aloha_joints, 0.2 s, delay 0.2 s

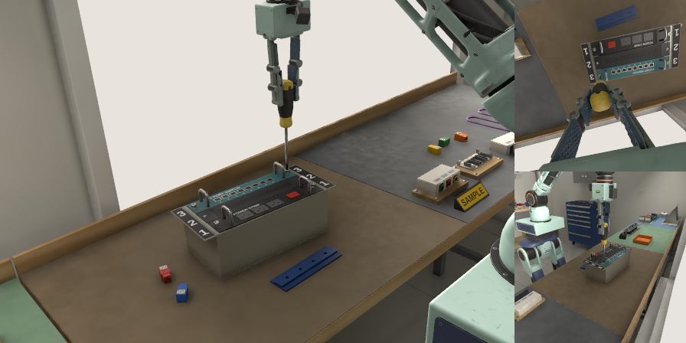R joints -4 45 -32 61 24 79 -22, 632 -124 295, 0 1 -100, 3 100 1, 31. Torso joints 451. Base. Camera -154 602 639, 70 -57 -44, -65 -76 -6
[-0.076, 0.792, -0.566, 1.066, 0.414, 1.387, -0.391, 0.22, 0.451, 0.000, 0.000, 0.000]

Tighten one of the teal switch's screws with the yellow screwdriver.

[-0.159, 0.855, -0.756, 1.052, 0.559, 1.426, 0.500, 0.00, 0.451, 0.000, 0.000, 0.000]
